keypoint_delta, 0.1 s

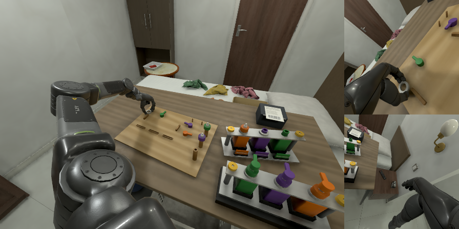R 483 205 -149, 0 100 0, 81 0 59, 96, tips 15 -12 123, 21 106 124, 4 106 125, -13 107 122, -28 104 102. L -158 522 702, 1 100 0, -76 1 -65, 28, tips 15 -23 124, 23 -65 125, 7 -67 125, -10 -40 62, -21 -39 56. Base. Head 54 37. Camera 1397, -2 62 78, 100 3 0

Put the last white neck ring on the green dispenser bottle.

R500500500500500500500500500t500500500 L500500500511500510488501490t500494499i499503499m500503499r499499498l500500498 B500500500
